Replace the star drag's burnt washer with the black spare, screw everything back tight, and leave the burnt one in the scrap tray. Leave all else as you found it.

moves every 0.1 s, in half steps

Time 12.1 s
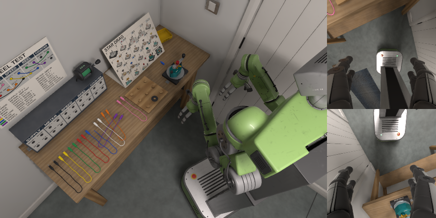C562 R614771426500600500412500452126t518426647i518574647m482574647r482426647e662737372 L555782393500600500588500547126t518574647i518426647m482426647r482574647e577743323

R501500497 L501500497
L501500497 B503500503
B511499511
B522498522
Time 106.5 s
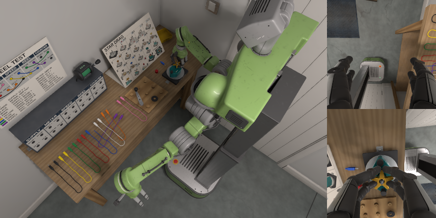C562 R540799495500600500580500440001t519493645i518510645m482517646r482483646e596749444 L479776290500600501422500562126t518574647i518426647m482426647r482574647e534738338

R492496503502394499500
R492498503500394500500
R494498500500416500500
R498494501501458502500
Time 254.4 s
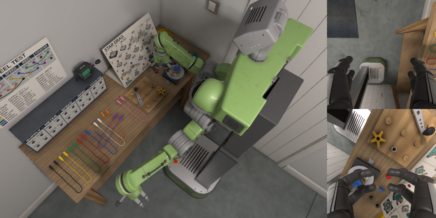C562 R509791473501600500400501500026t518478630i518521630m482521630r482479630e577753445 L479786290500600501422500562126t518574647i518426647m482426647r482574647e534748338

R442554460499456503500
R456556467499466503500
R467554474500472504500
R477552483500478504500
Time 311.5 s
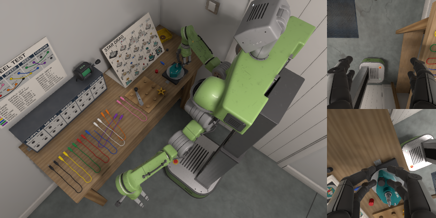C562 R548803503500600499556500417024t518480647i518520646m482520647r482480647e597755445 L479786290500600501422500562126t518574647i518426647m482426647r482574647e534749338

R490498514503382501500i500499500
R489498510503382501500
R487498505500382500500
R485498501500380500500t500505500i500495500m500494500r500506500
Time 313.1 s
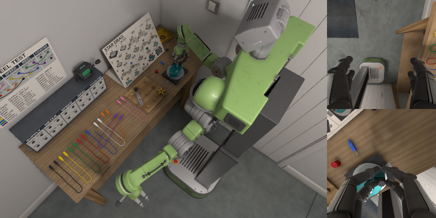C562 R543803505500600500596501529005t518489645i518510645m482515647r482485647e594748448 L479786290500600501421500562126t518574647i518426647m482426647r482574647e534749338

R520498501500608500500t500504498i500495497m500485494r500515494
R521498499500618500500t500512495i500484492m500476489r500523489
R519500495500618500500t500513494i500482491m500474487r500526487
R518498491500618500500
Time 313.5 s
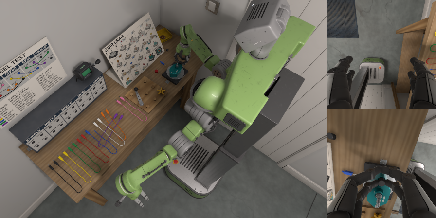C562 R546803505499600500590501457000t518493643i518505642m482514646r482486647e596752447 L479786290500600501421500562126t518574647i518426647m482426647r482574647e534749338

R515498488497618499500t500502499i500496499m500484493r500517493
R512498487497620499500t500495502i500507503m500494498r500507498
R509498484498620501500t500494502i500508503m500495498r500506498
R506498483500618500500
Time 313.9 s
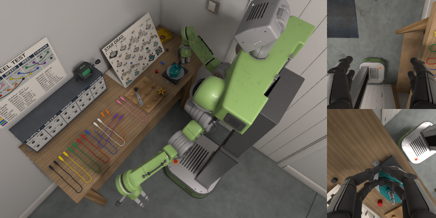C562 R549803501499600500514500401005t518489645i518510644m482515647r482485647e598755444 L479786290500600501422500562126t518574647i518426647m482426647r482574647e534749338

R505500483500596500500t500497501m500495498r500505498
R503500490497556499500t500496501i500505501m500499499r500501499
Rt500494501i500507501m500503499r500497499
R502500499500498500500t500493501i500507502m500504500r500496500
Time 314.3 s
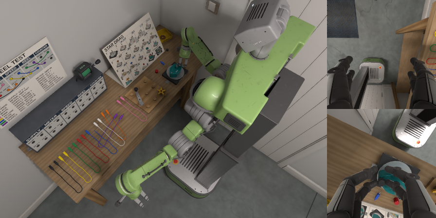C562 R549803500500600499479499402017t518483646i518516646m482516646r482483647e599757444 L479786290500600501422500562126t518574647i518426647m482426647r482574647e534749338

R502498506500464500500t500496501m500504500r500496500
R502498512500422500500
R500498517501392502500i500501500r500499500
R497500516501382502500
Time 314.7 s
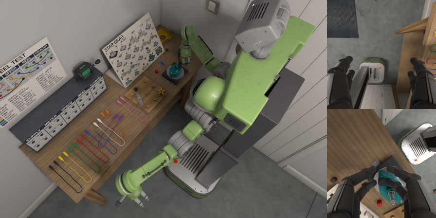C562 R548803502499600499537500407023t518480647i518519647m482520646r482480647e598755445 L479786290500600501422500562126t518574647i518426647m482426647r482574647e534749338

R495500515500382500500
R492500512502382499500
R486498509501380502500
R485498506501380502500
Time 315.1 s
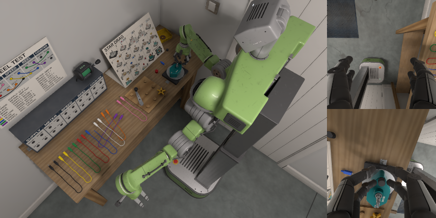C562 R546803505500600499595500468023t518480647i518520647m482520646r482480647e596752447 L479786290500600501422500562126t518574647i518426647m482426647r482574647e534749338

R484498504501382502500t500506500i500495500m500495500r500505500
R485498499501382502500
R489498498501404502500t500506500i500495500r500505500
R495500498501444502500t500504500i500495500m500498500r500505500
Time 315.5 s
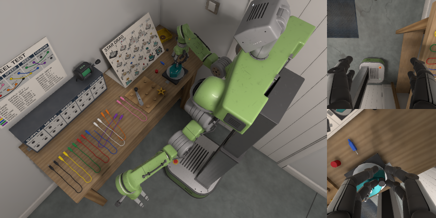C562 R542803505500600499591500541012t518487647i518515647m482516647r482484647e594748448 L479786290500600501422500562126t518574647i518426647m482426647r482574647e534749338

Rt500503499i500497499m500496499r500504499
R504498499500502500500t500507496i500490495m500488495r500511495
R509498501500536500500t500512494i500483492m500480492r500519491
R514500503500578500500t500513493i500481490m500476489r500523488
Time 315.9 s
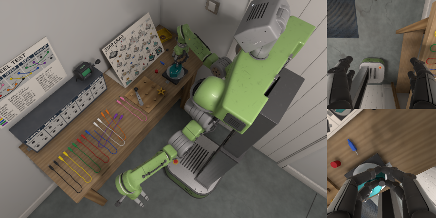C562 R543803505500600499596501529000t518494644i518506643m482515646r482486646e594748448 L479786290500600501422500562126t518574647i518426647m482426647r482574647e534749338

R520498501500608500500r500523489
R520498497500618500500t500503499i500495498m500486494r500514494
R519498493500620500500t500495501i500505502m500496498r500504498
R518498491500618500500t500495502i500507503m500497499r500504499
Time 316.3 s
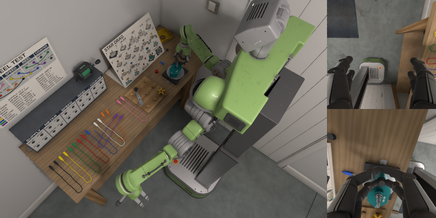C562 R547803505499600500585501447000t518492644i518507643m482515646r482485646e596752447 L479786290500600501422500562126t518574647i518426647m482426647r482574647e534749338

R515498488497618499500i500506502
R512500485497618499500t500504498i500495498m500488495r500513495
R509500484500618500500t500511494i500484492m500479490r500522489
R506500481500620500500t500513494i500482491m500476489r500524488
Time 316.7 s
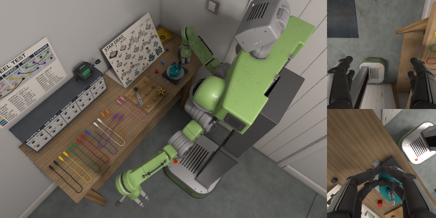C562 R549804502499600500515501401000t518494643i518505643m482514646r482486646e598756445 L479786290500600501422500562126t518574647i518426647m482426647r482574647e534749338

R503498484498596501500t500508497i500488494m500479491r500521490
R501498491498556501500t500499500i500499499m500489496r500511495
Rt500488503i500511504m500501500r500499500
R502498499500498500500t500485503i500516504m500505501r500495501
